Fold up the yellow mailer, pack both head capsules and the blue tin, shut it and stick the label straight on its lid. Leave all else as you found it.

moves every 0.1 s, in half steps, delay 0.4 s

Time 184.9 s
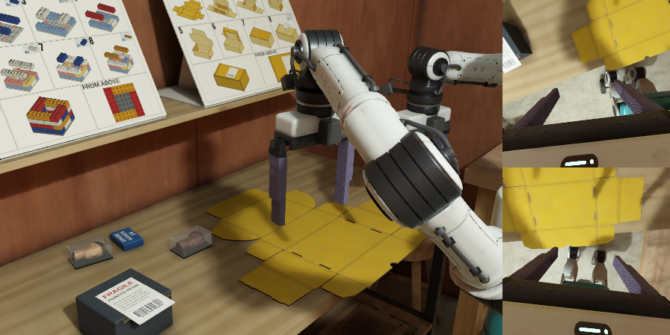C522 R589619514500600500581500558128e658564541 L529604456500600500581500558128e547559387

hold
R500496500 L500496500
R500484500e500484500 L500484500e500484500
R500468500e500466500 L500468500e500466500
R500454500e500456500 L500456500e502456501
R500448500e499456497 L500448500e503454504
R500454500e499458497 L500452500e501458503
R500460500e500460500 L500460500e500460500
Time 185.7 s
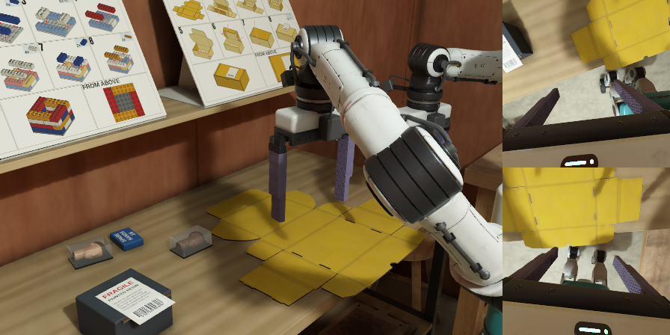C522 R589616514500600500581500558128e658563540 L528601456500600500581500558128e547558387

R500462500e500460500 L500462500e500460500
R500462500e500462500 L500462500e498462499
R500464500e499462502 L500464500e498462499
R500468500e501462503 L500468500e499462497
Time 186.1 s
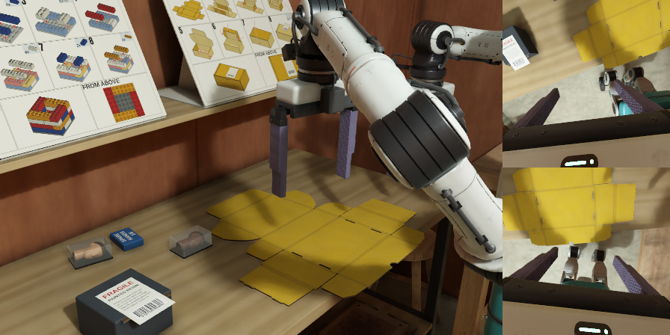C522 R589605514500600500581500558128e658551540 L528590456500600500581500558128e548546387

R500478500e501468503 L500478500e497470496
hold
L500498500
hold
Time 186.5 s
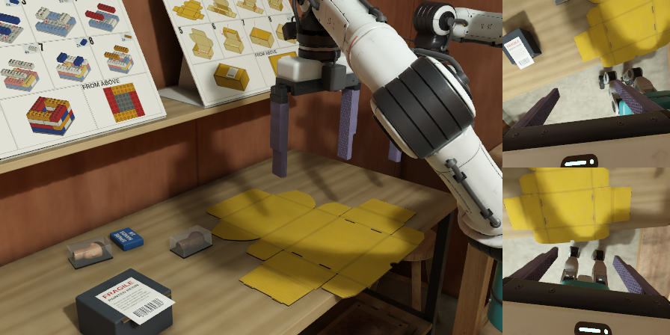C522 R589597514500600500581500558128e658544540 L528582456500600500581500558128e548539387

R500496500 L500498500
hold
B500500502
B501500514
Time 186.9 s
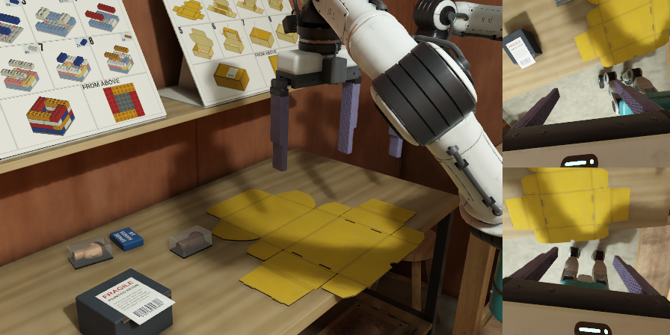C522 R589596514500600500581500558128e658541541 L529580456500600500581500558128e547536387

R500500500 B501500532
R498500499 L499500497 B502500547
B502500555
B502500554
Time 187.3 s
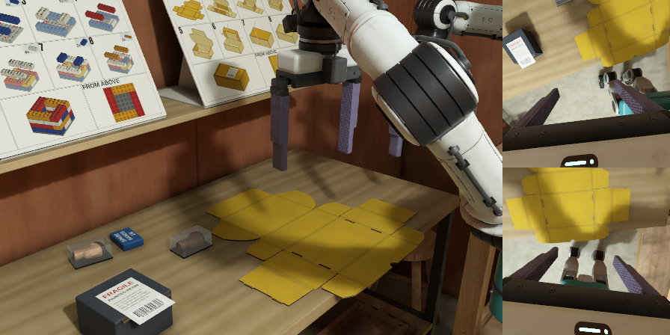C522 R588595513500600500581500559128e658540541 L528580455500600500581500559128e547536387

R500500500 B502500545
B502500529
hold
R501500503
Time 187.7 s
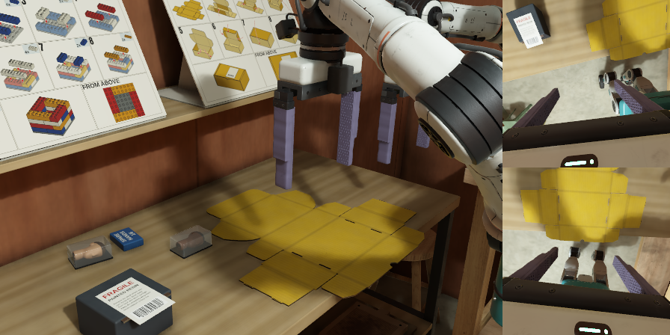C522 R578595504500600500572500570128e645540541 L528580437500600500572500570128e555536374

L501500503
hold
hold
hold
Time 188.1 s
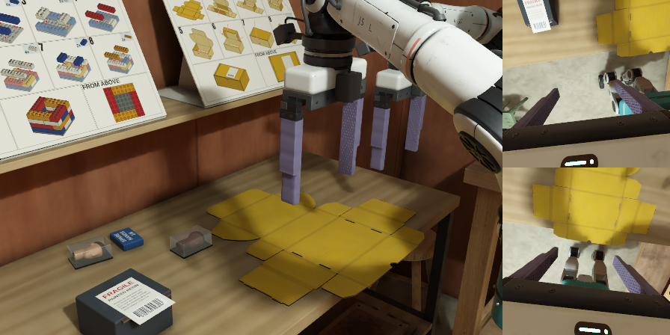C522 R573595499500600500566500575128e635540540 L528580429500600500566500575128e562536366

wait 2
L499500497
L497502494503496499500
L495504488503494499500
L492508480504492500500e505512482
L492510477505490498500e509516475
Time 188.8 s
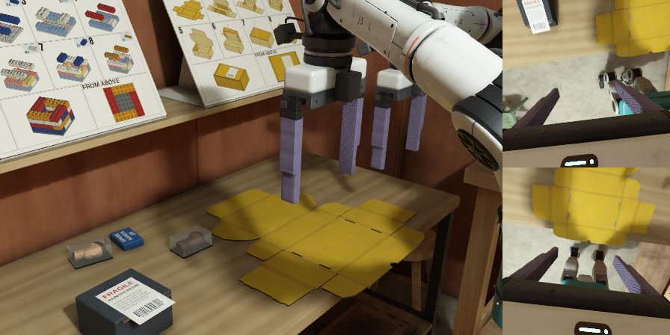C522 R574595499500600500566500575128e635540541 L528580429500600500566500575128e562536366

L492514473506488497500e506522471
L489518469509484496500e505528469
L489522469509484496500e504534466
L489528469510484494500e502540465
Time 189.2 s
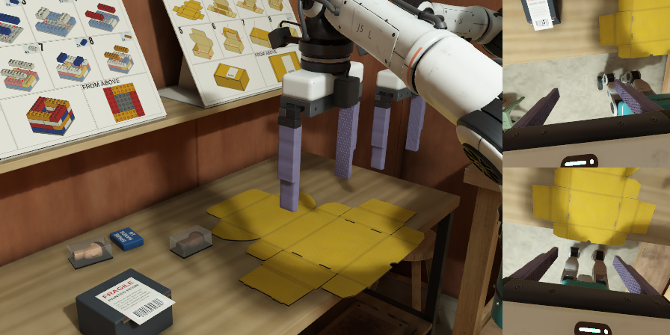C522 R574595499500600500566500575128e635541541 L527582425501600503562497579128e563539362

L490534472511484492500e502544465
L492540476511484492500e500550466
L496544482512486490500e495554470
L497548492513488489500e491558475
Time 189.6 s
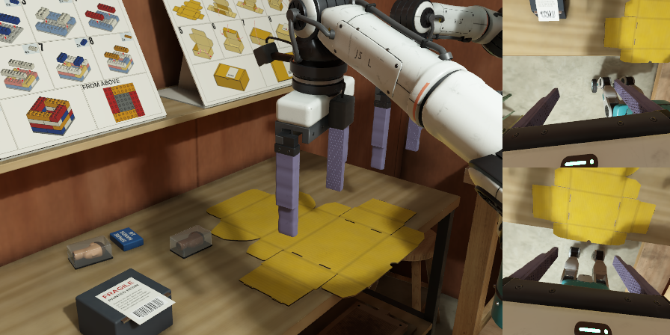C522 R574595499500600500566500575128e635540541 L524587419504599511551488585128e564547354

L497552501511490488500e485562481
L502554510511494488500e481562488
L507554522509496487500e476564494
L510552532508498489500e469564504
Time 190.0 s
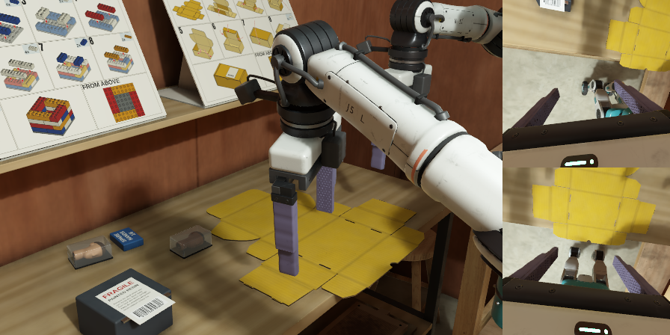C522 R574595499500600500566500575128e635540541 L523595415509597521542478588128e563556349

L512550542507504490500e469560508
L514546550505506491500e460554520
L518542557502508492500e457548525
L522536561501512494500e456538533
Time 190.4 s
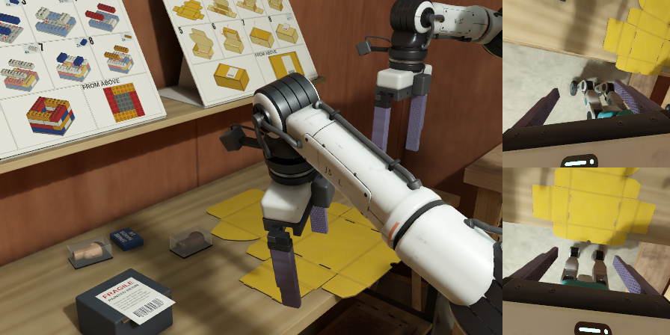C522 R574595499500600500566500575128e635540541 L524607418517594530534466588128e559570346

L524530562500512496500
Re502500501 L527524561498514499500e458520541
L526520559495514504500e460510547
Re502500501 L527516560494516508500e457498552
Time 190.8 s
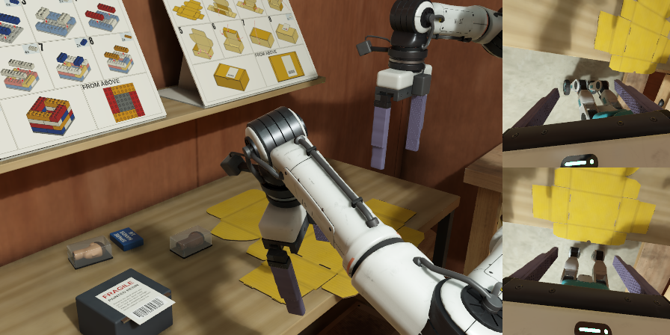C522 R574595499500600500566500575128e635540541 L527618430524592532537461584128e551582350

L527514552492516507500e464490551
Re500496500 L522510543491514509500e469482547
L519510537491512513500e475476543
L514506530490510515500e480474539
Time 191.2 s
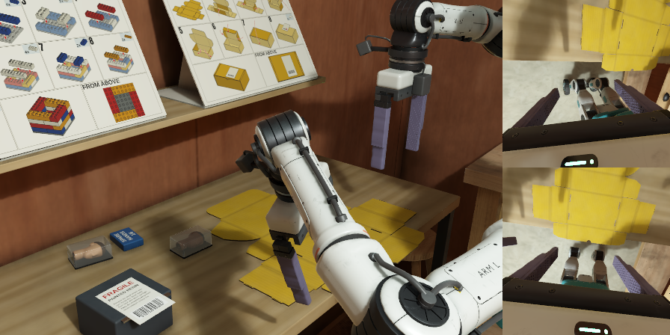C522 R574595499500600500566500575128e635540541 L533623444527593526546464581128e541587359

L510504523490510515500e483470536
L507502517490508515500e488466532
L504502514491506513500e492464528
L502502510491506513500e494468524
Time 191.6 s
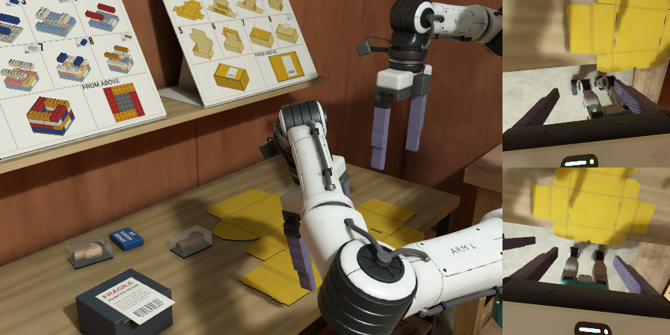C522 R574596499500600500567500575128e635540541 L538625453521596516557474578128e534583370

L499500506491504513500e496470525
L498498504492502511500
L497498501494502511500e502474514
L497500501495502509500
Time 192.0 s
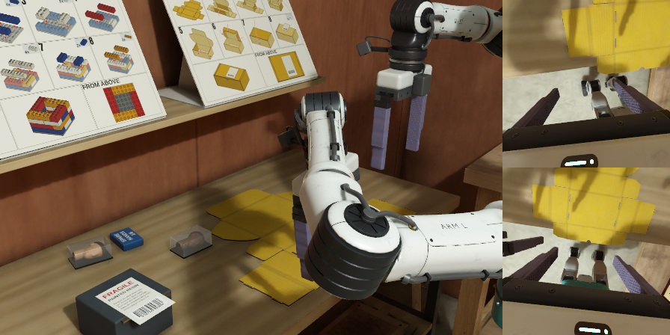C522 R574595499500600500566500575128e635540541 L539626457510599506564489576128e530574379

L497500501497502505500
L498500499498500504500
hold
hold
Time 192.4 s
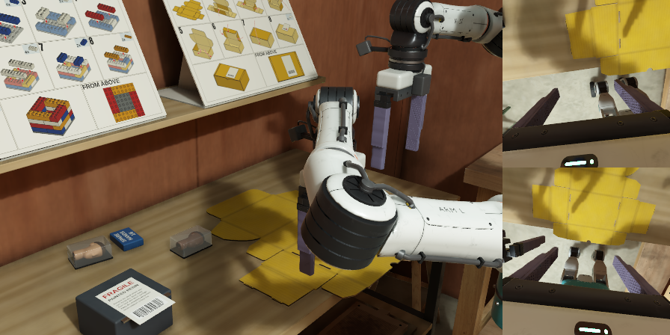C522 R574595499500600500566500575128e635540541 L538625457502600501566498575128e530570382

R518534525500500500460 L501516507500500500460
R537568551500500500460 L502532514500500500460e496500512
R544578562500500500460 L504536518500500500460
R544576562 L502534517
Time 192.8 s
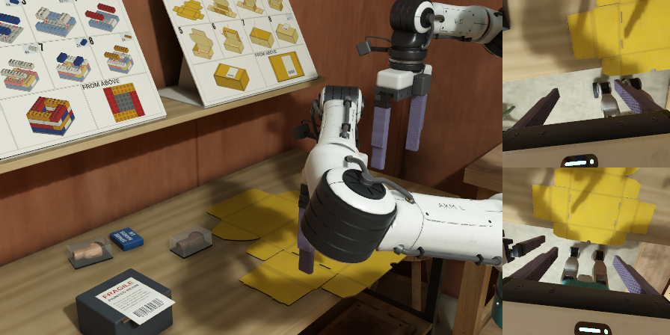C522 R574595499500600500566500575128e635540541 L538625457500600500566500575128e530568383

R544576559500500500460 L502536514500500500460
R542578558500500500460 L502536514500500500460
R544578559501500498460e547536543 L503536515500500500460
R544576559501498498460e549534539 L503536515500500500460
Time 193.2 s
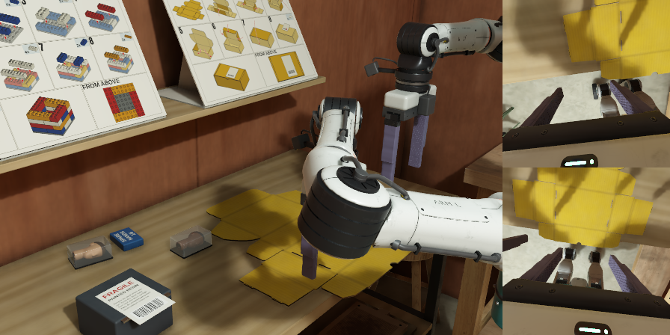C522 R581609510499600500566500575096e642545551 L539632460500600500566500575099e529569385

R544576559500500500472e552540539 L502536514502500501471
R544576559500500500500e552542534 L502536517
R544576559e553540528 L503536515
R540572557 L502534514
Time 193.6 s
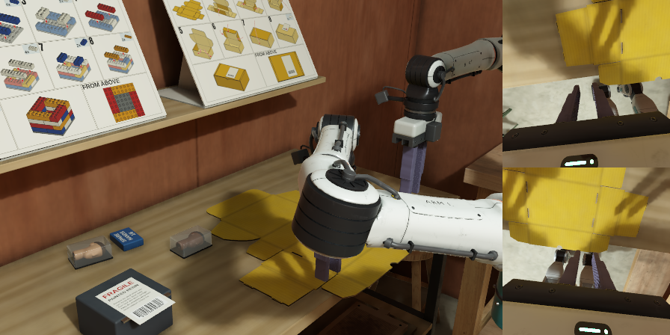C522 R592629525500600500566500575007e655556565 L539641464500600499566501575009e527571390

R534560547 L502528513
R525542534 L500520509
R512520515 L500510504
R503506504 L500502500
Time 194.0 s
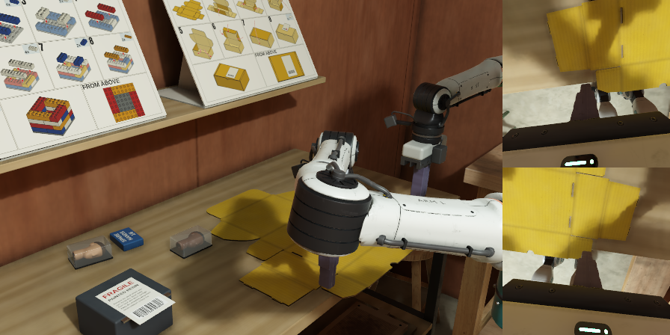C522 R601646538500600499566501575000e667566572 L539649467500600500566500575000e526573394

hold
hold
R497518496 L503520504
R493534492 L506536505
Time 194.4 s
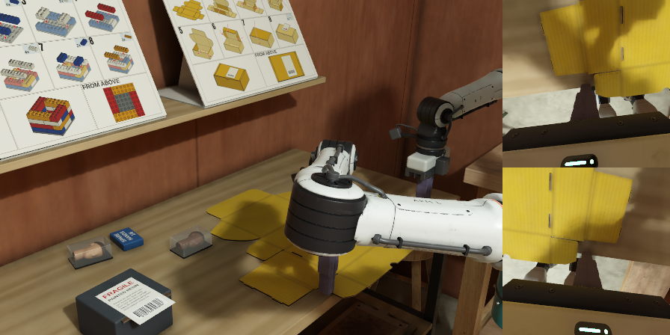C522 R605652542500600500566501575000e672569574 L540652468500600500566500575000e525574395

R495526493 L505526503
R497508496 L502508501
R493506492 L508506506
R490506485 L511506513
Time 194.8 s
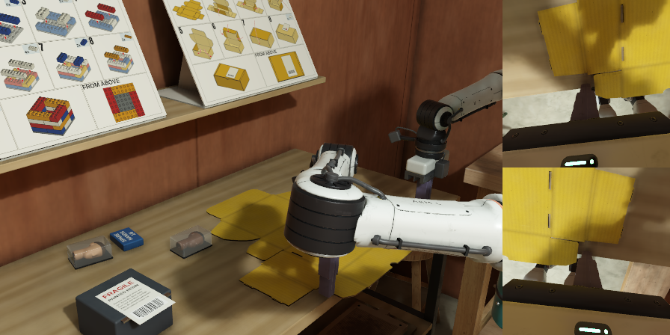C522 R605655542500600500566500575000e671570574 L540655469500600500566500575000e525575396

R488506485 L511506513
R492502489 L509502509
R491482491 L509480509e502486505
R489458487 L511456510e504474505
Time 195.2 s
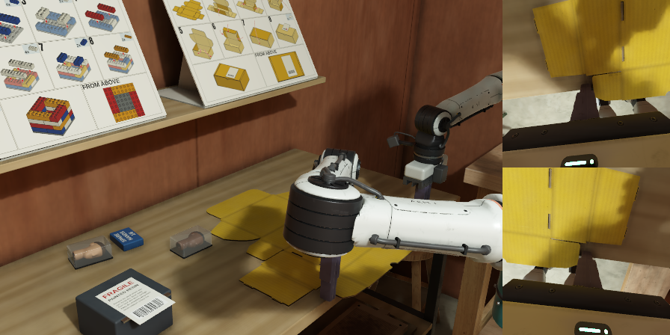C522 R603656541500600501566499575000e668571574 L541656470499600500566501575000e525576398

R482444479 L519444519
R481452476495500504500 L520454522505500496500
R496490495485500512500 L503492504514502487500
R516528517475500521500 L482530482523502478500
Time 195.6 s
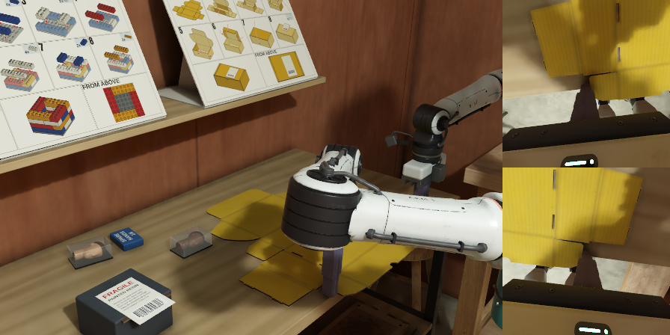C522 R602654540501600501566499575000e667570573 L542653471499600499566502575000e525575399

R518546518474500523500e599550518 L485546481526500475500
R508546506477500522500e577546509 L495544493526500477500
R494528495480500517500e547534505 L504528505518500482500
R487504486484500514500e527516501 L510504515514498487500
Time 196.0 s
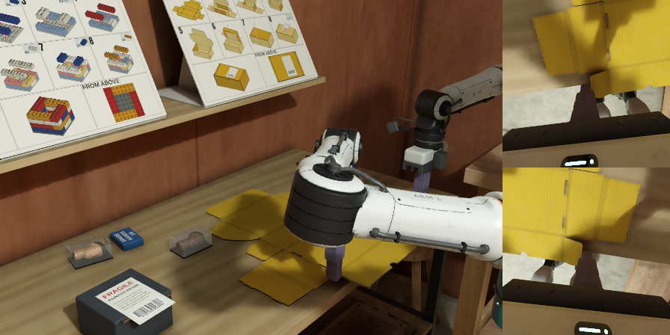C522 R601648538495600494566508575000e669568573 L543648472505600506566493575000e525572397

R483486484485500515500 L515484519516500486500
R484468483485500515500 L516468517516500486500
R477460474487500511500 L523460526513500489500
R472462467492500507500 L529462531508500493500
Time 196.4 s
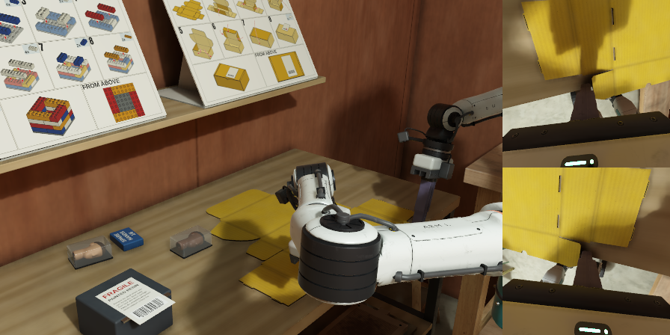C522 R602655539480595477563530571000e686578576 L542655471520595522563470572000e528581382

R468470467497500501500 L530470534503500499500
R469480464505500496500 L532480535495500504500
R468492463509500491500 L534492538491500509500e483472566
R466500462512500490500 L534502538488500510500e485472576
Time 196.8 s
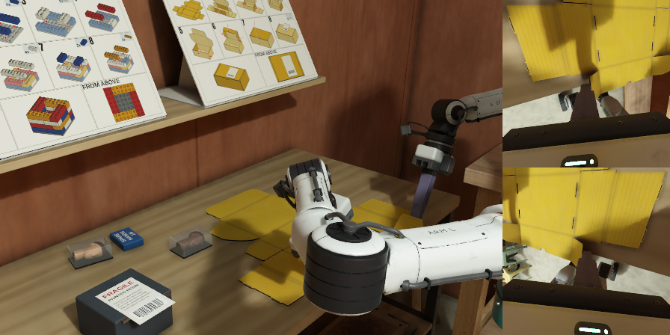C522 R598649535472591468560542568000e690579576 L546649475528591531560458568000e529582379

R465514464509500491500 L534514538489500508500e488482575
R467524464507500495500 L532526535492500507500e491490568
R474538473507500495500 L526538527495500506500e495498556
R480542478505500494500 L520542522495500504500e496504546
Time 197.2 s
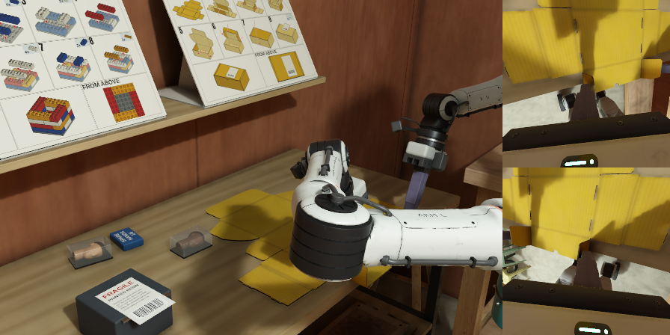C522 R591645527476593472562537570000e678575576 L553645483524593528562464570000e526578389

R490528488 L511526513
R500504500 L499502502
R520468522 L482470479
R538444545502500501500 L459446458
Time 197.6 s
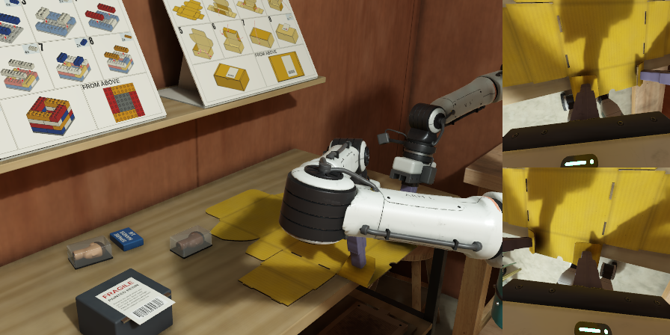C522 R585653519482596479563528572000e659573572 L560653491518596521563472572000e524576407

R548456568503500499500e574486510 L437454444498500504500
R546482585505500496500e569492507 L421480445495500506500
R521496585506500492500e532500503 L418496471492500507500
R491502581510500489500e489500499 L419502500489500508500
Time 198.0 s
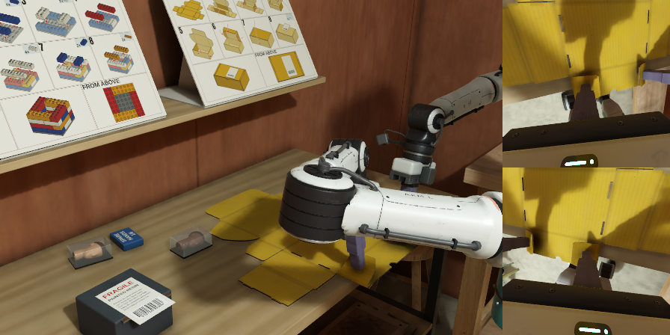C522 R588647524482596480563528572000e666571573 L556647487518596521563472572000e525575400

R461506583512500490500e455496495 L412506530488500510500
R442508589512500490500e435498491 L405508547488500510500
R436510588513500489500e426500486 L406510554488500510500
R436512584512500490500e417504481 L409514556489500512500
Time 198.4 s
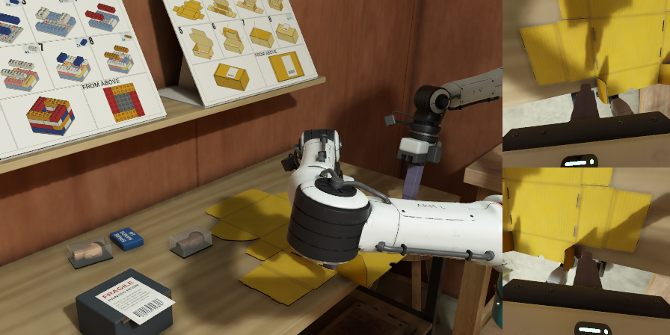C522 R594644540485597483564523573000e675571575 L541644479515597517564478573000e526575392

R436516579512500490500 L414518556489500512500
R439522574512500490500 L419522555489500512500
R447524558510500494500 L436522545493500510500
R461518540509500496500 L456518533495500509500
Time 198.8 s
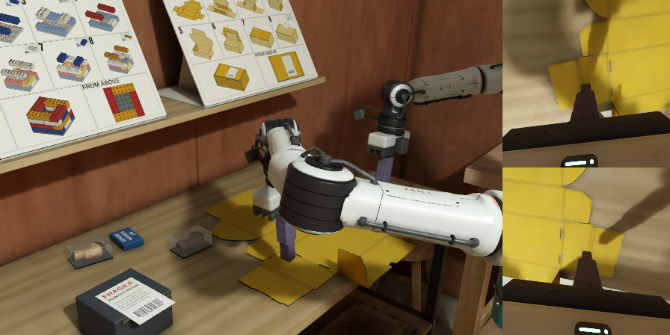C522 R581646559493599491566511575000e662570572 L520646489509599508566489575000e524574407

R480508521 L477510517
hold
R499502502 L499500502
hold
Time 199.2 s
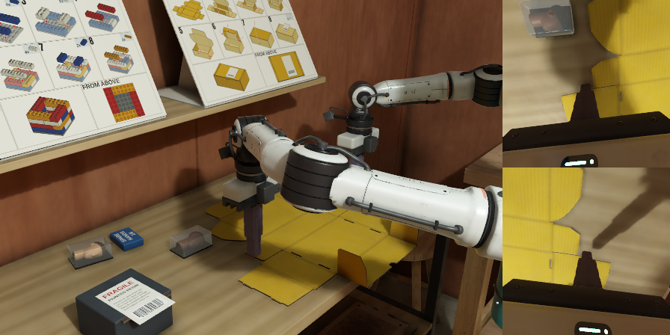C522 R569651574500600498566502575000e645574567 L504651500502600500566498575000e526576427

R498504499 L499504502
R493520496 L503522504e502500505
R489536494 L503536506500498500500e502510510
R493528496 L502526505
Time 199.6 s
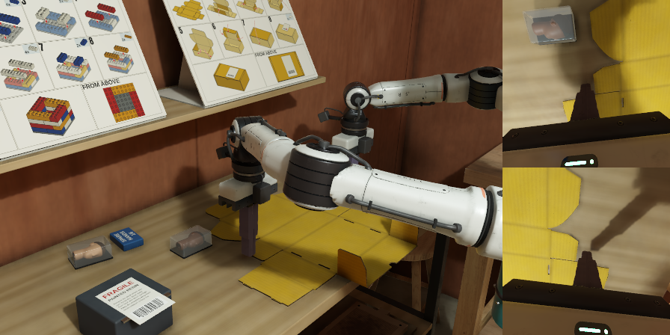C522 R567651575500600500566500575000e641575565 L502651501500600500566500575000e527577431

R496510498 L501510503
R492506494 L505504507
R487506486 L511504513
R487506486 L511504513
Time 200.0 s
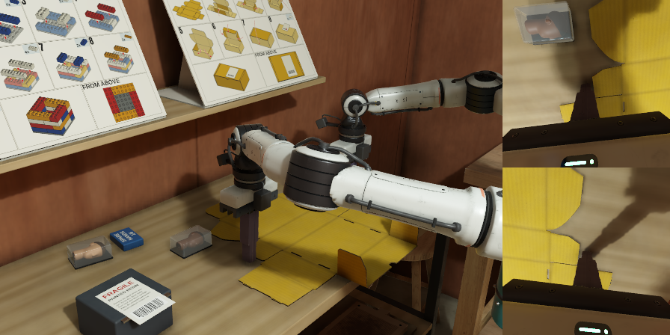C522 R566656574501600500566500575000e639578564 L503656502500600500566500575000e527578432

R489502490 L507500508
R489482490 L507480508
R487456486499498502500 L510456512
R483444477 L518444521
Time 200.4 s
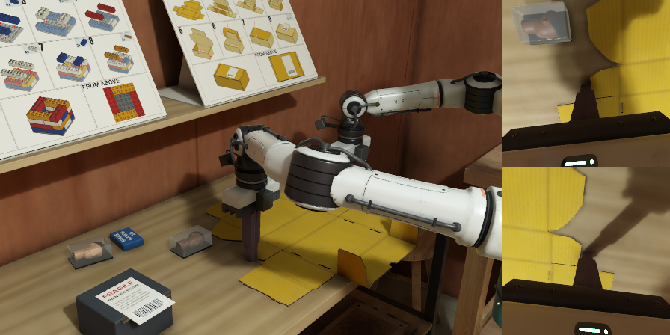C522 R565656574500600500566499575000e638578563 L504656503499600500566501576000e527579433

R480452474495500504500 L522452523505502496500
R497490494485500512500 L504490505514502487500
R516528517475498521500 L484528483522500480500
R517548520474498523500 L482548482526500477500e479538437
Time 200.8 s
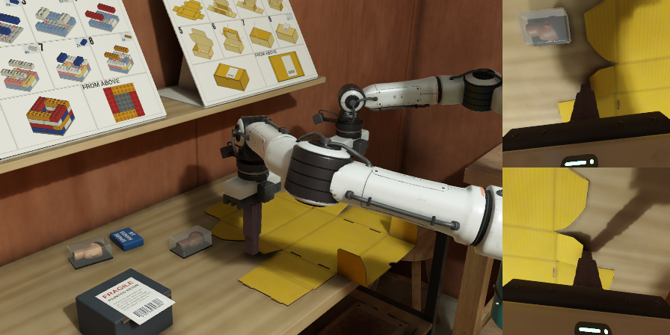C522 R564650572501600501566498575000e637576562 L504650504499600499565501576000e528577433

R505546507477500522500 L492546494526500477500e486540454
R495528493479500518500 L504528505521500482500e492530473
R489504487484500514500 L513504514516500486500
R484484483484500514500 L518484518515500488500
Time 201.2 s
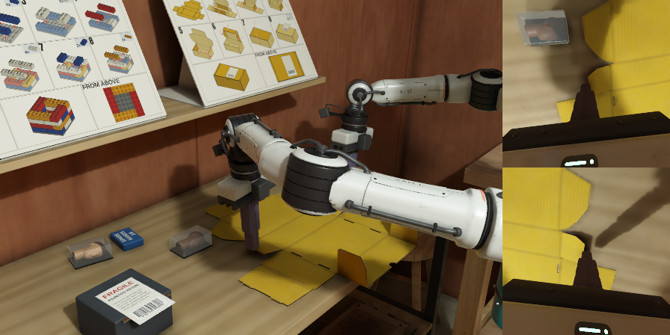C522 R565652573489598487564518575000e646579568 L504652503512598513565483574000e525580426

R482468482484500514500 L516470517516500486500
R476462472487500511500 L525460526513500489500
R471462465492500507500e488484496 L530462534506500492500
R470470466499500502500 L532470535501500498500
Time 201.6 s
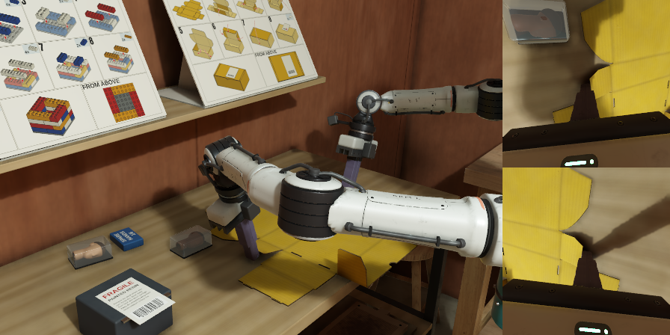C522 R563654572477594473562535570000e651585571 L505654505523594527561465571000e524585420

R468480465505500496500 L532480535495500504500
R466492462509500491500 L532490537491500509500
R466502462513500489500 L533500540488500510500
R468514463512500490500 L534514538490500511500
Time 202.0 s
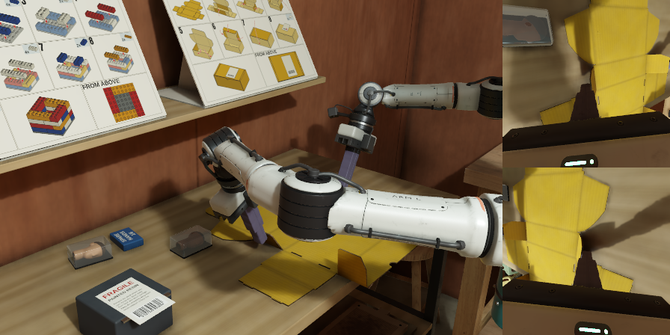C522 R558646565472590468559543568000e650582570 L511646511528590532559457568000e524583422

R468524465508500493500 L532526535492500507500
R475536471505500494500 L525538529493500505500e514504537
R480542478505500496500 L519544524495500506500e512506529
R488528489504500497500 L510528512
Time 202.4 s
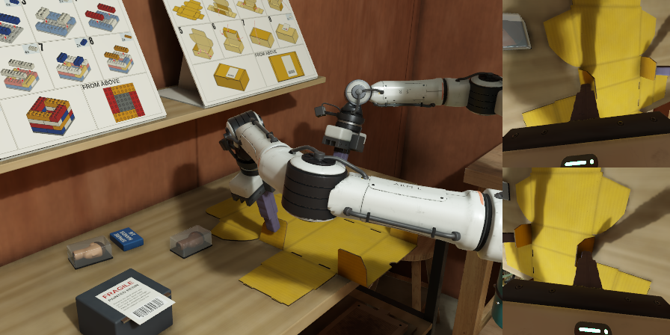C522 R550646557479595475562533571000e639579564 L518646520521594525562467571000e527580432

R498504499 L500504500
R518470521 L482468479
R537440542 L465440459
R539430543 L464430456
